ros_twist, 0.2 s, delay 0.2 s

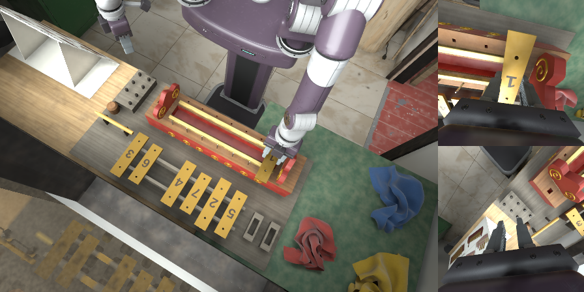R 340 -266 1017, 0 0 -100, 57 83 0, 26. L 385 301 900, 13 0 -99, -2 100 0, 40. Base. Camera 716 249 1675, -33 -14 -93, -50 87 5

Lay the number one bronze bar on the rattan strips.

right_twist: {linear: {x: 0.000, y: 0.000, z: 0.000}, angular: {x: 0.00, y: 0.00, z: 0.00}}
right_gripper: {position: 0.026}
left_twist: {linear: {x: 0.003, y: 0.000, z: -0.007}, angular: {x: 0.00, y: 0.00, z: 0.00}}
left_gripper: {position: 0.029}
cmd_vel: {linear: {x: 0.000, y: 0.000}, angular: {z: 0.00}}
